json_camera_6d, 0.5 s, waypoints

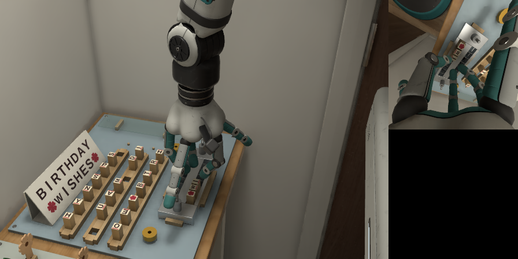R 4 70 827, 0 82 57, -76 -36 54, 21, tips 0 -18 147, 113 -37 129, 11 15 147, -11 15 147, -112 -37 130. Base. Camera 597, 0 -82 -57
{"arm": {"position": [0.004, 0.070, 0.827], "rotation": [-0.648, 0.434, -0.626, -0.762, -0.364, 0.536], "gripper": 0.021, "thumb": [0.000, -0.018, 0.147], "index": [0.113, -0.037, 0.129], "middle": [0.011, 0.015, 0.147], "ring": [-0.011, 0.015, 0.147], "little": [-0.112, -0.037, 0.130]}, "base": [0.000, 0.000, 0.000]}

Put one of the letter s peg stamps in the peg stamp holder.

{"arm": {"position": [-0.160, 0.020, 0.891], "rotation": [-0.630, 0.438, -0.641, -0.777, -0.355, 0.520], "gripper": 0.021, "thumb": [0.000, -0.018, 0.147], "index": [0.113, -0.036, 0.129], "middle": [0.011, 0.015, 0.147], "ring": [-0.010, 0.015, 0.147], "little": [-0.112, -0.037, 0.129]}, "base": [0.000, 0.000, 0.001]}
